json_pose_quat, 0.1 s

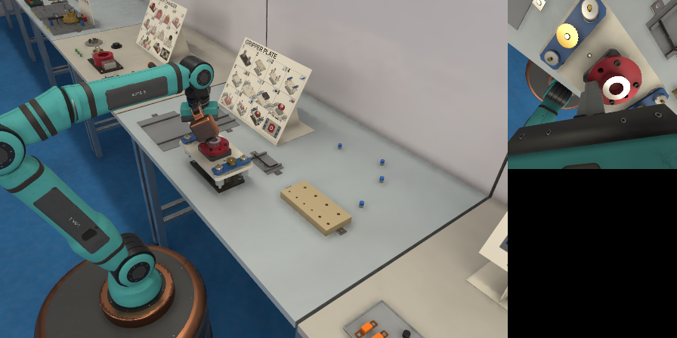R 369 96 986, 1 0 -100, 95 -32 0, 0. Base. Camera 110 -1021 1700, 29 75 -59, 93 -37 -1
{"arm": {"position": [0.369, 0.096, 0.986], "rotation": [0.001, 0.813, 0.583, 0.003], "gripper": 0.000}, "base": [0.000, 0.000, 0.000]}

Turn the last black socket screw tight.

{"arm": {"position": [0.368, 0.097, 0.981], "rotation": [0.002, 0.959, 0.282, 0.002]}}
